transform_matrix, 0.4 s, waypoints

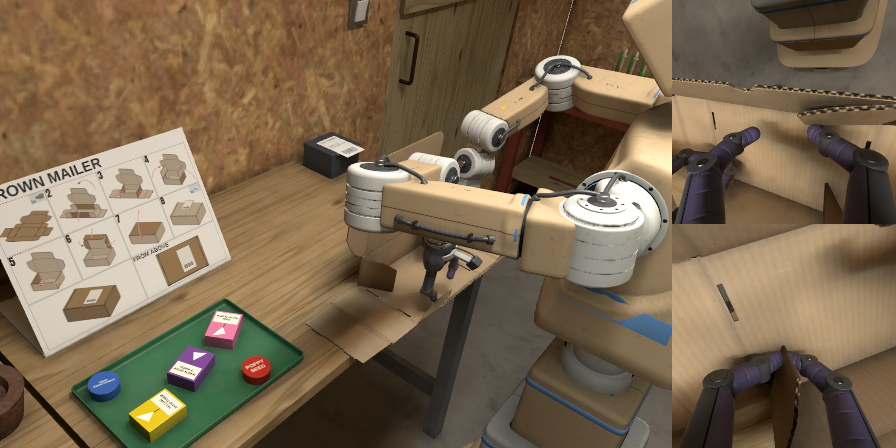R 410 -90 817, 12 17 -98, 35 91 21, 0, tips 0 -8 142, 0 4 144. L 322 27 845, -1 -34 -94, -4 94 -34, 49, tips 0 32 146, 0 -33 147. Base. Camera -100 960 1603, 51 -67 -54, -76 -64 8
right matrix: -0.930 0.348 0.118 0.410 0.364 0.915 0.175 -0.090 -0.047 0.205 -0.978 0.817; gripper: 0.000; thumb: 0.000 -0.008 0.142; index: 0.000 0.004 0.144
left matrix: -0.999 -0.038 -0.009 0.322 -0.032 0.940 -0.341 0.027 0.022 -0.340 -0.940 0.845; gripper: 0.049; thumb: 0.000 0.032 0.146; index: 0.000 -0.033 0.147
base: 0.000 0.000 0.000

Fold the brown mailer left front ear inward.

right matrix: -0.933 0.345 0.104 0.406 0.358 0.917 0.174 -0.091 -0.036 0.200 -0.979 0.808; thumb: 0.000 0.015 0.128; index: 0.000 -0.034 0.114
left matrix: -0.977 -0.187 -0.102 0.342 -0.123 0.886 -0.446 0.028 0.173 -0.424 -0.889 0.889; gripper: 0.126; thumb: 0.000 0.085 0.140; index: 0.000 -0.072 0.146
